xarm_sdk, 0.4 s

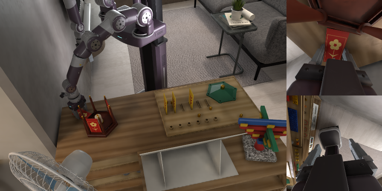R 329 -117 170, 0 -1 -100, 0 -100 1, 94. L 573 162 13, 0 1 -100, 95 32 0, 60. Base. Camera 769 1152 996, -40 -60 -70, -77 63 -10
right.set_servo_cartesian([329.1, -117.2, 170.0, 179.7, -0.1, 0.0])
right.set_gripper_position(850)
left.set_servo_cartesian([572.6, 161.6, 12.9, 179.9, -0.5, 108.8])
left.set_gripper_position(541)
base.move(0.0, 0.0, 0.0)

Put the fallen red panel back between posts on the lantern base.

right.set_servo_cartesian([329.3, -117.2, 169.9, 179.7, -0.1, 0.0])
left.set_servo_cartesian([576.4, 152.1, 41.8, 179.8, -0.5, 108.8])
left.set_gripper_position(452)
